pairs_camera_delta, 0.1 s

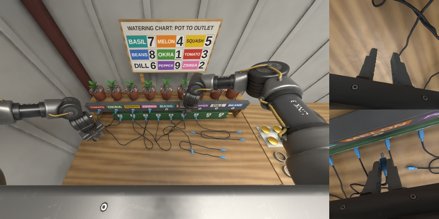R 140 17 755, -1 40 92, 100 2 0, 12. L -408 170 690, -8 56 82, 63 -61 48, 27. Base. Head 0 52. Camera 781, 0 -62 -79

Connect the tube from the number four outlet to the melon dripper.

R: position x=+2 y=-2 z=+15 rotation rx=+4.5 ry=-1.1 rz=-2.3 grip=-12 | L: position x=+0 y=+0 z=+0 | base forward=+0 left=+0 turn_left=+0.0
